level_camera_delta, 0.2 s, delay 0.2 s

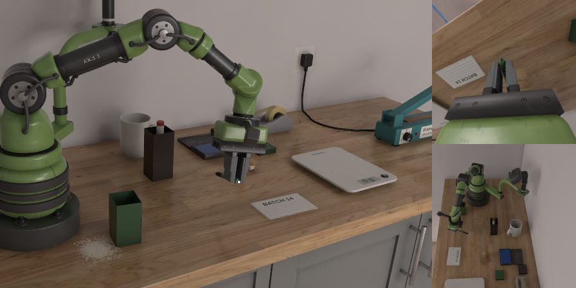R 67 477 1017, -7 97 -23, -95 -14 -29, 11. Camera 580, 2 38 93, 100 -6 0

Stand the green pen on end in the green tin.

R414435457446521496495
